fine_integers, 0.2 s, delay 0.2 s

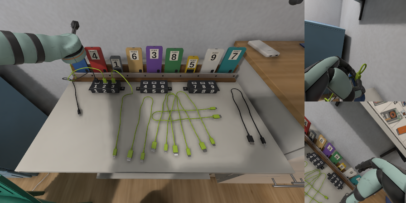R 496 -190 396, 0 0 -100, 100 0 0, 81, tips 13 -10 103, 18 89 104, 3 90 105. L 767 351 159, 85 0 -53, -1 -100 -3, 3, tips 17 -28 90, 15 -48 91, 6 -38 53. Base. Head 0 33. Camera 238 -1 434, 64 0 -77, 0 -100 0
49618,-19045,39562,-22195,-22200,20,8060,1260,-1033,10330,1784,8897,10429,338,8961,10529,76687,35122,15907,-27322,333,-15158,250,1731,-2786,9007,1549,-4810,9132,564,-3783,5344,0,0,0,-13,5752

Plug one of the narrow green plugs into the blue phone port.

49640,-19018,39574,-22201,-22207,43,8060,1258,-1031,10331,1785,8896,10429,337,8960,10529,76852,35093,15501,-27341,308,-15154,1042,1431,-2386,9107,1432,-5555,9206,565,-3583,6169,11,20,-1,-10,5749
